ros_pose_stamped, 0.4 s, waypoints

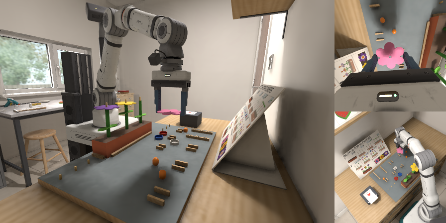R 568 -228 184, 0 -1 -100, -100 2 -1, 74. Camera 748 -665 281, -39 90 -21, 91 40 2
pose: {position: {x: 0.5677, y: -0.2284, z: 0.1838}, orientation: {x: 0.701, y: -0.713, z: 0.004, w: 0.000}}
gripper: {position: 0.0738}

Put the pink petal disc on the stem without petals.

pose: {position: {x: 0.4370, y: -0.1338, z: 0.2162}, orientation: {x: 0.701, y: -0.713, z: 0.001, w: 0.001}}
gripper: {position: 0.0672}
